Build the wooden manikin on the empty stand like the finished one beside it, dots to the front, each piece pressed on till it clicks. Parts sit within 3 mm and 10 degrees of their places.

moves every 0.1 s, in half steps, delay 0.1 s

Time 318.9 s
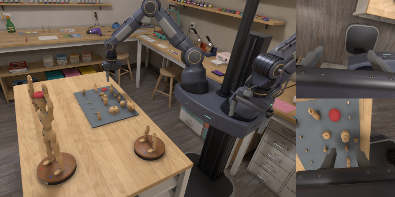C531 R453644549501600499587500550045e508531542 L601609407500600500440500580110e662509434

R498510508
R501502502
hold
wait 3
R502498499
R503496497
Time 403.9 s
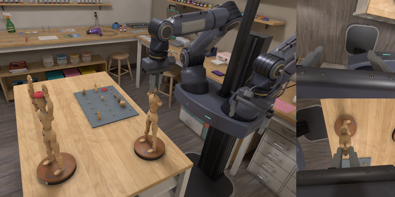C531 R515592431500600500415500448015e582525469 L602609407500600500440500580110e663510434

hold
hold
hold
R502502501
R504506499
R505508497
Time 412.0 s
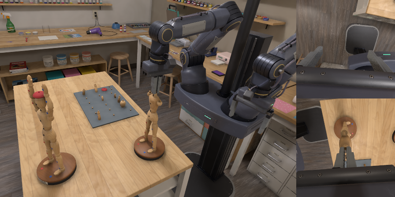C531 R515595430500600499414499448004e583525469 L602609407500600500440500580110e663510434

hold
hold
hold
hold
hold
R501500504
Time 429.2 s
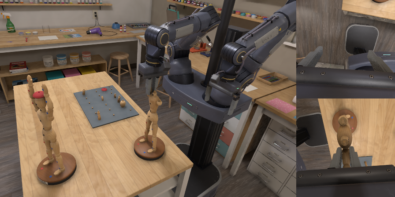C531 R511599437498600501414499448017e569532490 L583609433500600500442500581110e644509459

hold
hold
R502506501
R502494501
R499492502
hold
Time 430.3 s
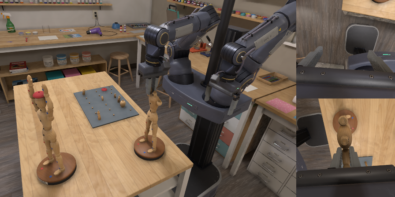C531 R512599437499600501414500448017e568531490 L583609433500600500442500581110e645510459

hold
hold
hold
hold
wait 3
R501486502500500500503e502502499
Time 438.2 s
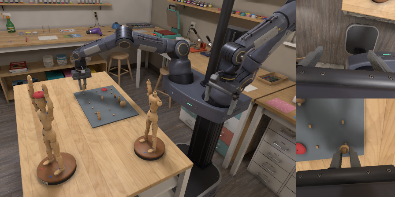C531 R407658543500600500413500451017e475567525 L583609433500600500442500581110e645510459

R519412455
R524412442e537446463
R530422438e540454459
R533430432
R537434427
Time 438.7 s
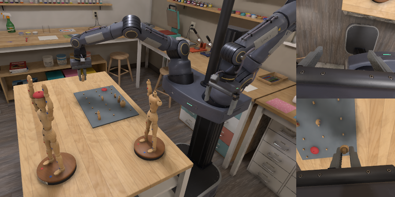C531 R413635529499600500413500451017e485551517 L583609433500600500442500581110e645510459

R539436426500498500500
R544442425
R548446426
R549446422e551472465
R550450425e551478466
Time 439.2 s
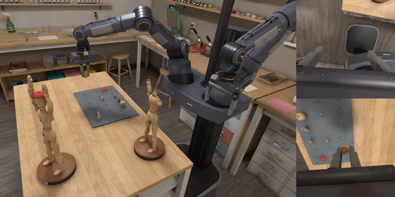C531 R425619508499600500413499450017e499539508 L583609433500600500442500581110e645510459

R554454426e552478471
R558454425e553478473
R558456427
R560458425
R562460426
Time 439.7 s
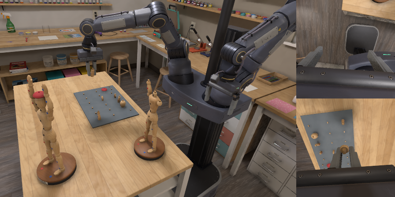C531 R439607487499600500413499450017e514533500 L583609433500600500442500581110e645510459

R566460427499498498500
R567462430e553490482
R569464432
R569468432500500500500
R573468433
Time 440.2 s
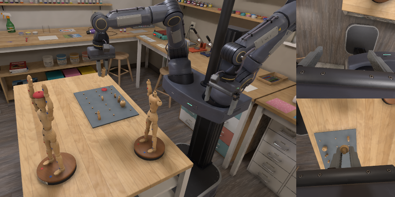C531 R458597467500600500414500449017e529529495 L583609433500600500442500581110e644509459

R574468436
R575470438
R577474439500498500500e547504486
R579476439e548508484
R580478443
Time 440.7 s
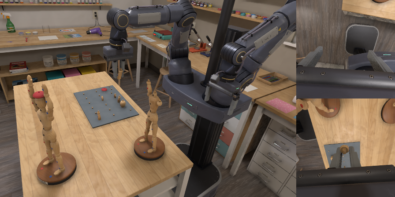C531 R479589448500600500414500449017e542528492 L583609433500600500442500581110e644509459

R583480446
R587482448
R589488448
R591496451
R585504455e543516489
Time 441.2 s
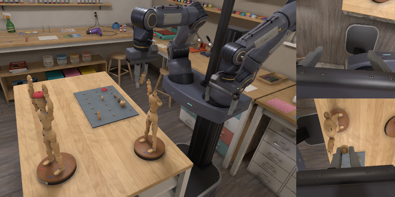C531 R502585433500600500414500449017e555529490 L583609433500600500442500581110e644509459

R574516465e543518489
R558528477
R537530487
R518528497
R506516502
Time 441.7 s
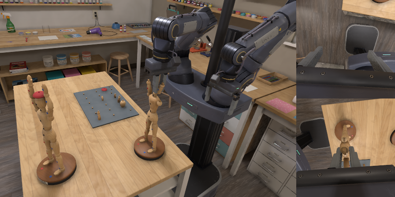C531 R518591425500600500414500449017e564533488 L583609433500600500442500581110e644509459

hold
hold
R499498504
hold
R498498506
R498500506
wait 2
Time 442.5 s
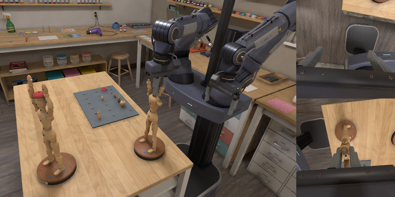C531 R518592425500600500414500449017e565533488 L583609433500600500442500581110e644509459

hold
R502502499499500498500
R505506495497500497500
R505508495495500496500
R507508498495500496500
R504508499
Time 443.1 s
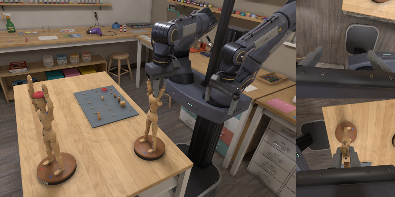C531 R519594424502600498414501449017e565533487 L583609433500600500442500581110e644509459

R502508501
R501508502
R501508502
R501506502
R499508502
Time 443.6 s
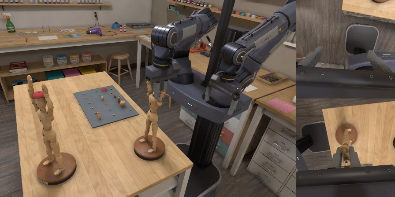C531 R519596423503600497414501449017e565534487 L583609433500600500442500581110e644509459

R499510504
R501510504
hold
hold
R499502504
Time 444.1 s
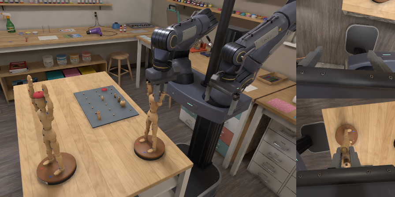C531 R520598423503600497414501449017e566534487 L583609433500600500442500581110e644509459

hold
R499504504
R501510504
R501518504
R501522504
R499524504
R499522504
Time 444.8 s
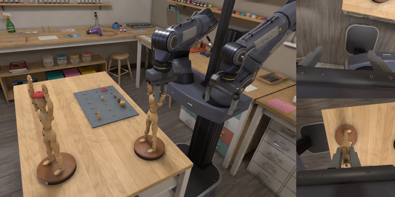C531 R520599423503600496414500448018e566534487 L583609433500600500442500581110e644509459

hold
hold
R498504506
R498494508
R498492506
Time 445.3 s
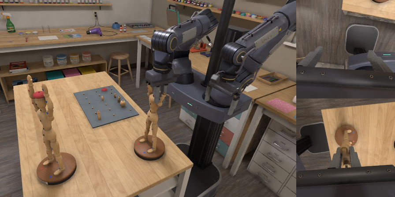C531 R520600423503600496414500448017e566535487 L583609433500600500442500581110e644509459

hold
hold
R501494502500500500516
hold
hold
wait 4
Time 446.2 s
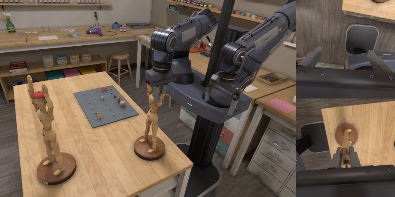C531 R519600423503600497414501448017e565534487 L583609433500600500442500581110e644509459

hold
hold
hold
R501500504
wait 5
R501498502
hold
hold
hold
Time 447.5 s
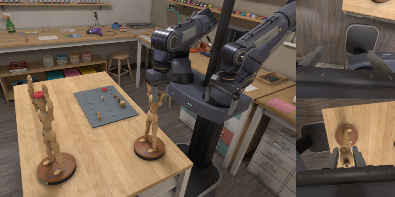C531 R520599423503600497414501449033e565534487 L583609433500600500442500581110e644509459

R501488502500500500518
R501474502
R499454504e496494505
R498438506
R492430523
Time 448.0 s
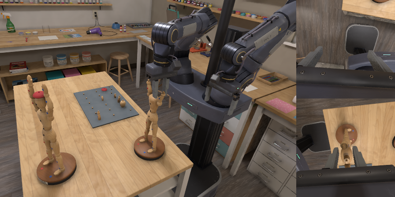C531 R520592423503600497414501449038e565533488 L583609433500600500442500581110e644509459

R479428544
R469454568
R461480587e510462540
R458504592e513470537
R457518594
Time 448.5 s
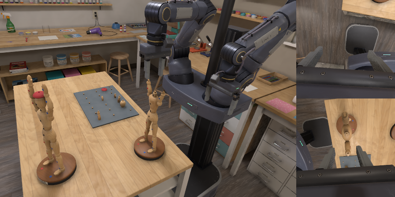C531 R512580439503600497414501449051e564524496 L583609433500600500442500581110e644509459

R458526592501502502500
R456532591
R459536588
R458540590502500501500
R459542586e486490515
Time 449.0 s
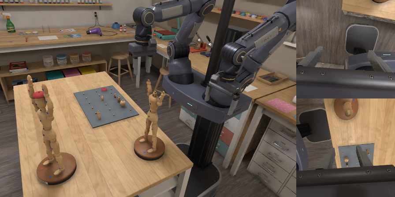C531 R500589463502600497414500449051e564517506 L583609433500600500442500581110e644509459

R459544586502502501500
R460548582
R461550580501500502500
R463556579
R463560579
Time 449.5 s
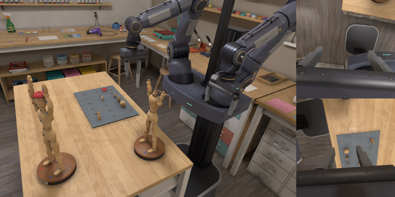C531 R489603486501600498414500450051e557514510 L583609433500600500442500581110e644510459

R464562575502502501500
R466566571
R470572564
R473576559501500502500e437518487
R477580552e434524484
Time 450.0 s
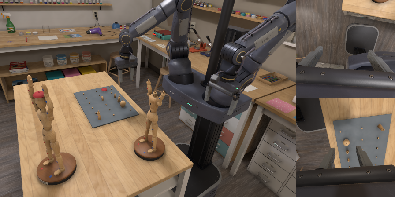C531 R479622505501600499413501450051e542515510 L583609433500600500442500581110e645510459

R481584545e427528486
R486582534499502502500
R492572521
R497552510
R501536504
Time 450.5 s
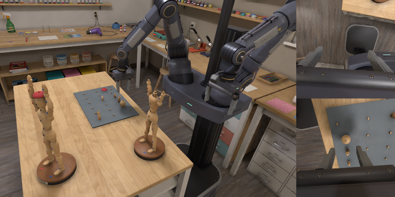C531 R475644514500600500413500451051e523522506 L583609433500600500442500581110e644509459

R501518502
hold
R500498500500500500500
hold
R501500502
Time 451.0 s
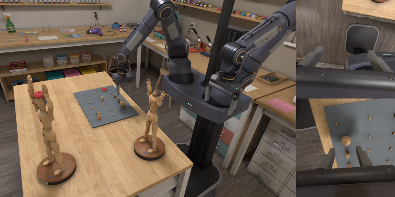C531 R475647514500600500413500451051e519525505 L583609433500600500442500581110e644509459

R501510502
R499522502500498500500
R499540502500496500500
R500556500500496500500
R500566500
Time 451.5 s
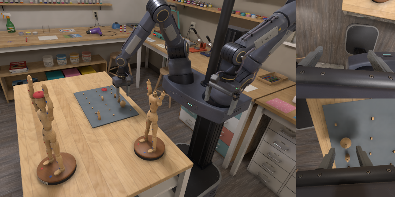C531 R475654514500600500414500450051e515528505 L583609433500600500442500581110e644509459

R500564500
R501548502
R501530502
R502514501
hold
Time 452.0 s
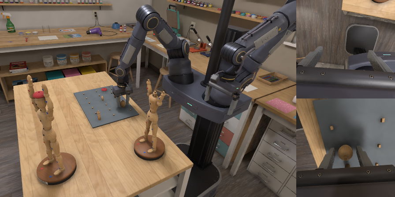C531 R475668514500600500414500449051e505537504 L583609433500600500442500581110e644509459

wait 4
R500498500
hold
hold
hold
R502500501500500500460
R502500501500500500460
R502498501500500500460
hold
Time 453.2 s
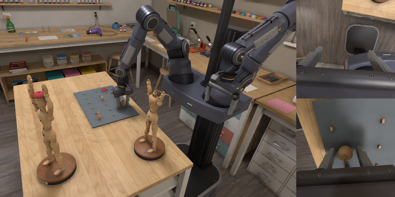C531 R475668513500600500414500449044e504537504 L583609433500600500442500581110e644509459

R501500502500500500463
R499500502
hold
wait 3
R499488502
R499476502
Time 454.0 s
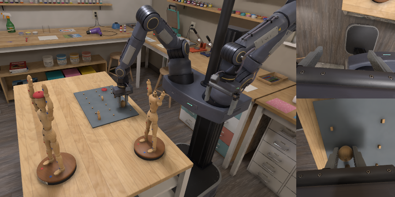C531 R475667513501600500414501449032e504537504 L583609433500600500442500581110e644509459

R502456501
R507438498
R513420491e570454495
R521410483e587452495
R528404473e596450500
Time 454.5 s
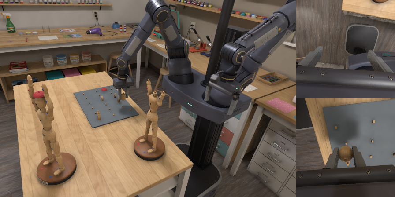C531 R476651512500600500414500449032e515529504 L583609433500600500442500581110e644509459

R534408466e596456504
R538414459e596464506
R543416452e595472508
R542420447
R543422443
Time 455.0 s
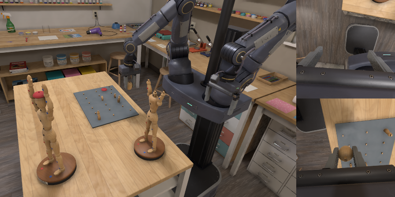C531 R486627500500600500414500449032e542517505 L583609433500600500442500581110e644509459

R544426440
R542428437
R539430434
R540432432500498500500
R538436432
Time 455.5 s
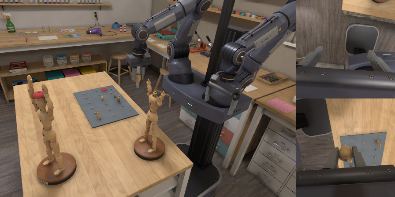C531 R497607483500600501414500449032e561514509 L583609433500600500442500581110e644509459

R536436429e531510494
R533438426e522512488
R531440426e513512485
R530442421e503514480
R528444421e497516474
